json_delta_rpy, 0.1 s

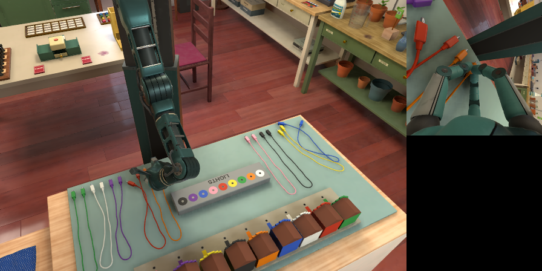R 343 61 884, -75 -36 -56, -62 66 41, 2, tips 0 -12 153, 1 1 149, -13 7 153. Base. Camera 1017 252 1708, -72 -1 -70, -2 100 0

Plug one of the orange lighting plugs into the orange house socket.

{"arm": {"position": {"x": 4.2, "y": 2.5, "z": 9.4}, "rotation": {"roll": 0.9, "pitch": -1.4, "yaw": 0.5}, "grip": 0.00}}
